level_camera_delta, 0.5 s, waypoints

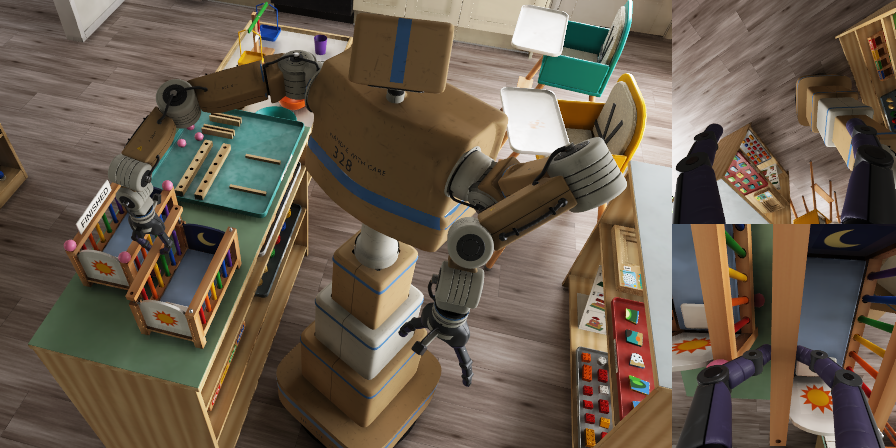R -440 1241 961, 1 100 5, 97 1 -23, 17, tips 0 -18 145, 0 16 146. L 222 984 523, 0 100 0, -74 0 67, 126, tips 0 75 146, 0 -74 147. Base. Camera 1439, 3 76 65, 100 -4 0

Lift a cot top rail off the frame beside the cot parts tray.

R500488501494500501485t500522489i500470484 L500500500 B500500500
